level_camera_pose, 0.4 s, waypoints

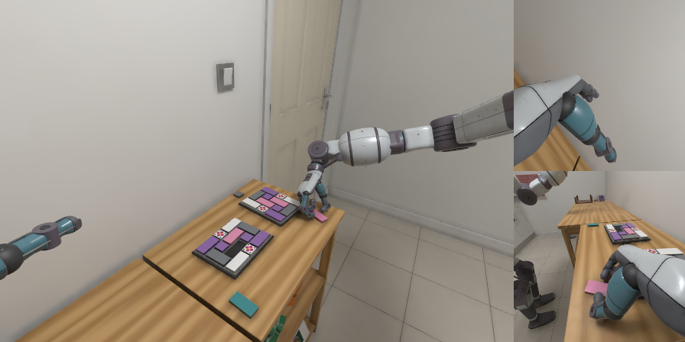R 238 586 777, 30 84 -46, -83 0 -55, 20, tips 24 30 133, 25 86 135, 9 54 92. L -299 213 239, -5 9 99, 100 -8 6, 119, tips 21 13 152, 30 -130 154, 6 -130 154. Camera 596, 1 46 89, 100 -2 0
R560646444530584454417500445020t500500500i500500500m500500500 L425553310495509599600492506119t500500500i500500500m500500500

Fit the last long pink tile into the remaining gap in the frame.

R560647444529584454416500446012t500504500i501491500
